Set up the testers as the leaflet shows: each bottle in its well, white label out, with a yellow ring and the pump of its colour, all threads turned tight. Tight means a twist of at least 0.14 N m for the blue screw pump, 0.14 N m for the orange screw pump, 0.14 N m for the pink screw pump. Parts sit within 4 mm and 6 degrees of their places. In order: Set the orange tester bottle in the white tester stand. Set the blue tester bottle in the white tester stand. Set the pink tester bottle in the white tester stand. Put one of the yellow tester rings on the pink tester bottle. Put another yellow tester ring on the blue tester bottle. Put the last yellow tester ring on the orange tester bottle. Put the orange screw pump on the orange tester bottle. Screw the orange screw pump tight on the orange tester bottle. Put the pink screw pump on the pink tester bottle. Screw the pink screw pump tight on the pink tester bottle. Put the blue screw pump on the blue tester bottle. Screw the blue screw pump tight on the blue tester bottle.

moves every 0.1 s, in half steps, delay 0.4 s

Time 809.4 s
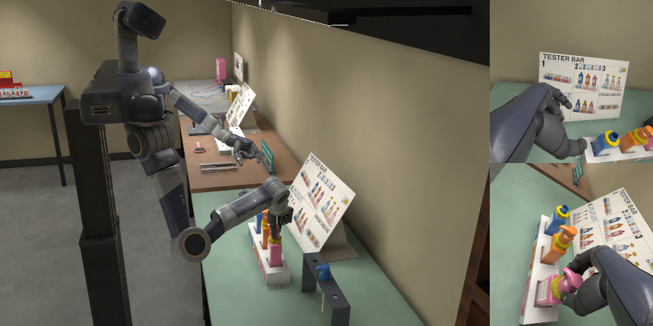C522 R523698568500600500533500595023t514527624i524565626m506565625r491540560l479540554e458665496 L503671660526567430406500466037t515489624i515417625m506457574r490459566l478461559e402596703

R496502500498594501500t503516496l500501499
R495504498496594502500t503517495m500493497r500502499
R498504496498594501500t503518495i498491497m500492497
R499502498498580501500t504520494i498490497m500491496
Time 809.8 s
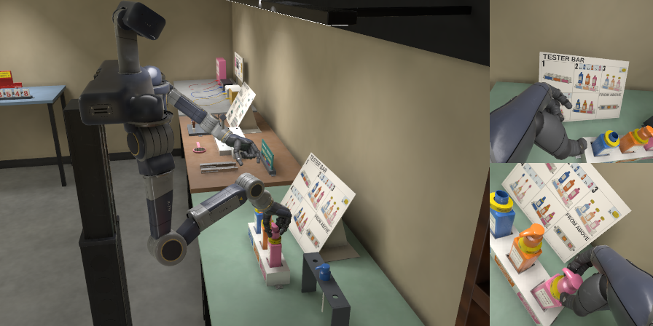C522 R523698568500600501588500548024t515526624i524565625m506565625r490541557l479541552e442673511 L503671660526567430406500466037t515489624i515417625m506457574r490459566l478461559e402596703

R498500501498560501500t504522493i498488496m500489496e574482516
R498500501498534501500t504524492
R497500499498512501500i498487496
hold
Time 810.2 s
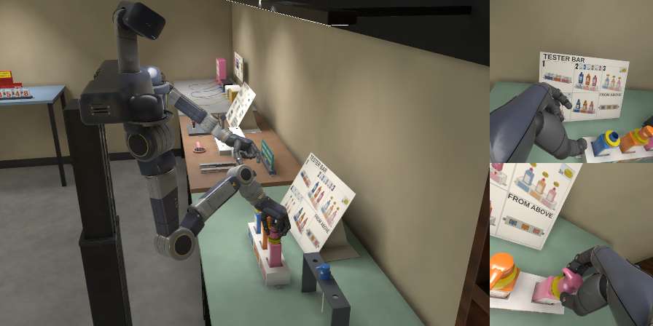C522 R523698568500600501598500478024t515526624i524565626m506565625r490543556l478542551e450673515 L503671660526567430406500466037t515489624i515417625m506457574r490459566l478461559e402596703

hold
Rt504522493i497488496
Rt504521494m500490496
Rt504519494i497489496
